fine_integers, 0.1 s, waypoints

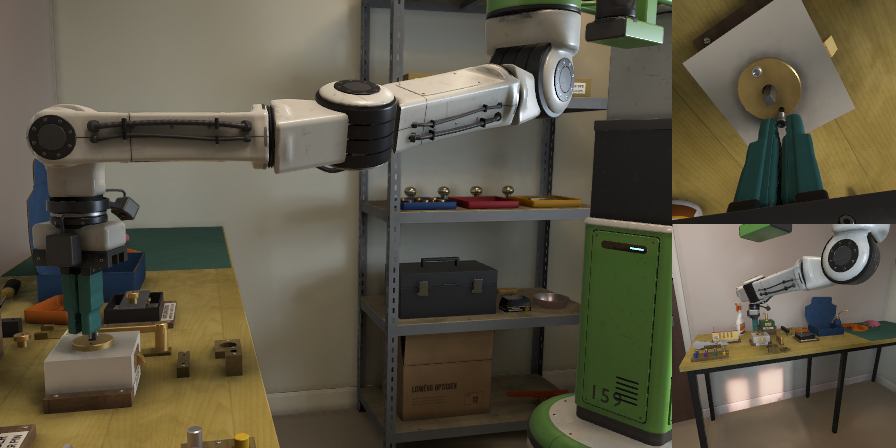R 974 -168 98, 0 0 -100, -70 72 0, 7. Base. Camera 1176 593 318, -61 -78 -13, -79 61 1
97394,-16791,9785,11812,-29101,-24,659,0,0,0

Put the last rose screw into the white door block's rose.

97406,-16800,9400,11803,-29108,-14,47,-1,-1,-3
